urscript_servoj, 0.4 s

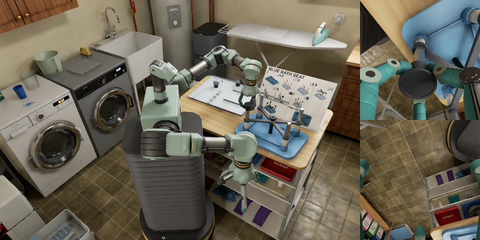R joints 3 134 -6 110 -74 89 74, 335 -457 1111, 0 0 -100, 0 100 0, 142, tips 0 -82 147, 71 41 147, -71 41 147. L joints 109 32 -94 98 -110 114 78, 487 139 1048, -1 -2 -100, 65 76 -3, 23, tips 0 17 143, 19 -11 144, -17 -11 144. Torso joints 328. Base. Camera 188 -1056 1952, -6 78 -63, 100 1 -9
servoj([0.0438, 2.3350, -0.1087, 1.9151, -1.3000, 1.5493, 1.2965]) # right
rq_move(0) # right
set_thumb([0.000, -0.082, 0.147]) # right
set_index([0.071, 0.041, 0.147]) # right
set_middle([-0.071, 0.041, 0.147]) # right
servoj([1.9027, 0.5656, -1.6339, 1.7123, -1.9152, 1.9936, 1.3565]) # left
rq_move(213) # left
set_thumb([0.000, 0.017, 0.143]) # left
set_index([0.019, -0.011, 0.144]) # left
set_middle([-0.017, -0.011, 0.144]) # left
set_torso([0.328])
set_base([0.000, 0.000, 0.0000])

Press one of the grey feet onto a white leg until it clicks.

servoj([0.0525, 2.3343, -0.1140, 1.9196, -1.3013, 1.5500, 1.2960]) # right
servoj([1.9155, 0.5647, -1.6347, 1.7103, -1.9122, 2.0038, 1.3506]) # left
rq_move(181) # left
set_thumb([0.000, -0.022, 0.111]) # left
set_index([-0.028, 0.016, 0.093]) # left
set_middle([0.028, 0.016, 0.094]) # left
set_base([0.000, 0.000, -0.0001])
